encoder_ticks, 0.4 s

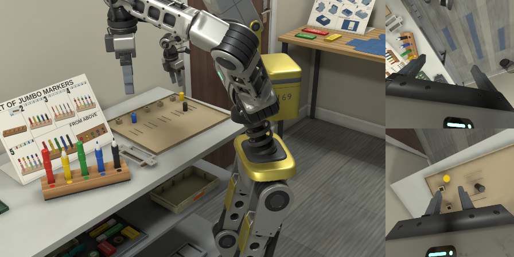R joints 54 104 -83 76 -83 70 122, 194 -687 110, -15 -8 -99, -50 87 0, 40. L joints -23 142 51 81 136 -108 33, 389 259 517, 0 0 -100, 0 100 0, 110. Torso joints 467. Base. Camera 361 1324 935, -10 -88 -47, -99 14 -4
2657,3229,1104,2908,1106,2844,3437,40,1792,3665,2630,2970,3601,818,2419,110,467,0,0,2048

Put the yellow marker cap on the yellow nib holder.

2648,3216,1075,2864,1128,2812,3402,40,1791,3666,2630,2970,3601,817,2419,110,467,0,0,2048
